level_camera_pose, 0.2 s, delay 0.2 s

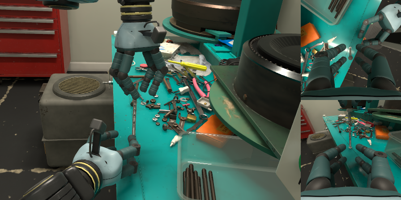R -39 356 466, 32 23 92, 94 0 -33, 21, tips 19 -19 131, 19 19 131, -19 19 131, -19 -19 132. L -7 252 522, 9 98 -19, -87 -1 -50, 22, tips 19 19 131, 19 -19 131, -19 -19 131, -19 19 131. Camera 398, 3 47 88, 100 -6 0
R490589366532523592594500467021t500500500i500500500m500500500r500500500 L498563380509598481413499450022t500500500i500500500m500500500r500500500

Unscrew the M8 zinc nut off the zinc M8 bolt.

R490588366532522592594500467021 L499565380500600500421500439022
